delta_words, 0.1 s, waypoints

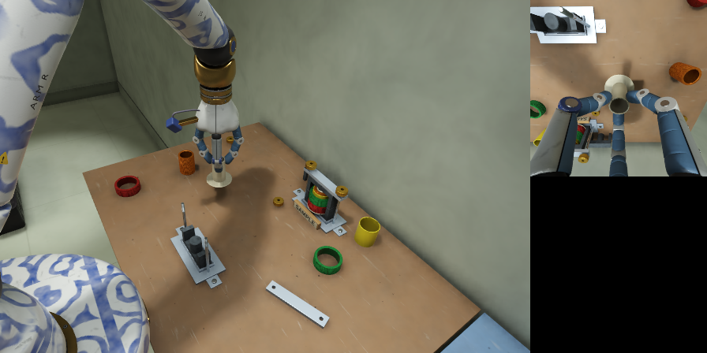R -73 454 598, 1 100 0, -6 0 100, 24, tips 0 -20 146, 18 10 146, -17 9 146. Base. Camera 1430, 4 64 77, 100 -6 0

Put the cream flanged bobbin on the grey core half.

R left 12 up 36 near 64 ccw 1 tipleft 1 close 14t500508497i490494495m510494495 B500500500
